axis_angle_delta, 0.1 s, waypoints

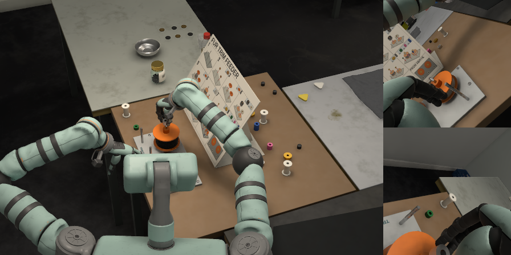R 733 37 122, 0 1 -100, 72 69 1, 14, tips 13 25 104, 18 51 106, 3 51 105. L 501 141 132, 0 0 -100, -45 89 0, 81, tips 13 11 103, 18 -89 104, 4 -89 106. Base. Camera -699 -111 1428, 73 3 -68, 4 -100 0

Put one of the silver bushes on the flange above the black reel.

right position: 0.0 0.0 -0.1; rotation: -0.19 0.07 0.98 0.4; gripper: 0.0; thumb: 0.1 1.2 -0.3; index: 0.0 -0.7 -0.3; middle: 0.0 -0.4 -0.1
left position: 0.0 0.0 0.0; rotation: 0.41 -0.57 0.71 0.5; thumb: 0.0 0.0 0.0; index: 0.0 0.1 0.0; middle: 0.0 0.0 0.0
base: 0.0 0.0 0.0
